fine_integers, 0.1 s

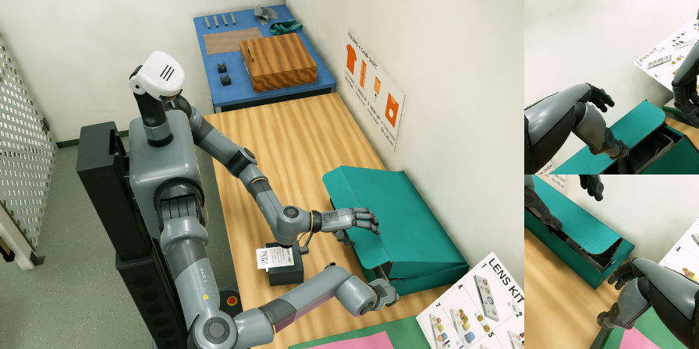R 526 -376 112, -2 20 -98, 97 24 2, 58, tips 16 10 124, 27 84 125, 6 84 125, -16 84 121. L 555 -225 206, 69 -15 -71, -69 15 -70, 74, tips 16 -1 124, 28 -92 124, 6 -92 124, -17 -92 121. Base. Camera 150 -935 1214, 12 71 -69, 97 -23 -6
52597,-37552,11188,-18415,-23608,-2120,5759,1631,966,12353,2693,8385,12462,560,8365,12487,-1590,8376,12055,55476,-22502,20558,-15897,19737,-8166,7436,1650,-96,12397,2770,-9186,12442,560,-9177,12449,-1665,-9215,12078,0,0,0

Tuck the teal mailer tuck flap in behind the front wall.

52601,-37519,11193,-18414,-23608,-2118,5773,1642,960,12353,2731,8323,12439,560,8362,12491,-1544,8397,12056,56133,-22480,19684,-15893,19730,-8177,7401,1657,-131,12402,2800,-9197,12440,560,-9255,12439,-1665,-9233,12076,1,0,-1
